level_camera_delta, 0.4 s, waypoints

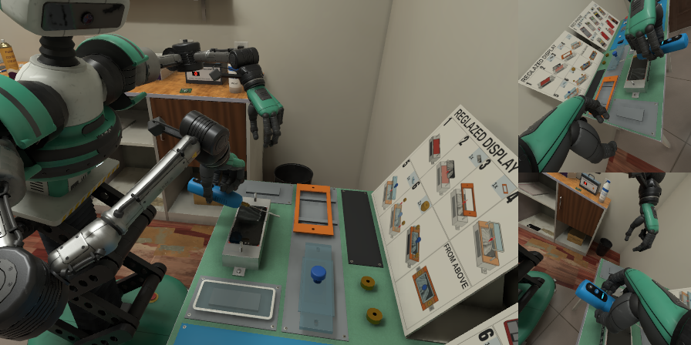R -97 416 620, -15 99 4, 32 1 95, 26, tips 15 27 124, 23 68 125, 6 68 125, -10 37 92, -21 39 94. L 11 391 848, 0 100 -1, -59 1 81, 42, tips 15 -18 124, 24 -75 125, 6 -76 125, -10 -40 66, -21 -39 60. Base. Camera 513, 0 51 86, 100 -1 0

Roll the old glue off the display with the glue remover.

R457528495501480501485t502525491i499488497m500488495r500501502l501499499 L500500500500500500501t500499500i500500500m500500500r500500500l501501500 B500500500
